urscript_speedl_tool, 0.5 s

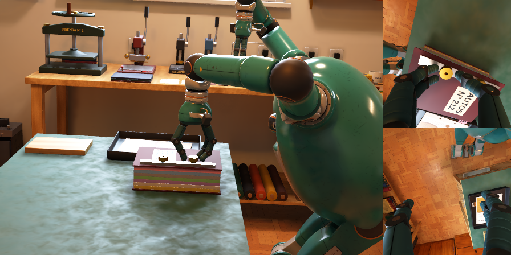R 189 257 1961, 0 100 0, -21 0 -98, 126, tips 0 -75 146, 12 74 147, -12 74 147. L 24 436 1395, -1 100 0, -94 -1 -35, 30, tips 0 24 145, 12 -24 146, -12 -23 146. Base. Camera 538, 1 25 97, 100 -5 0

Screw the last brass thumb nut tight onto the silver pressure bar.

speedl(in_tool([0.000, 0.000, 0.000, 0.00, 0.00, 0.00]), a=5) # right
rq_move(0) # right
set_thumb([0.000, 0.000, 0.000]) # right
set_index([0.000, 0.000, 0.000]) # right
set_middle([0.000, 0.000, 0.000]) # right
speedl(in_tool([0.004, -0.002, 0.000, 0.00, 0.00, -2.03]), a=5) # left
rq_move(192) # left
set_thumb([0.000, 0.002, 0.000]) # left
set_index([0.000, 0.000, 0.000]) # left
set_middle([0.000, 0.000, 0.000]) # left
set_base([0.000, 0.000, 0.000])
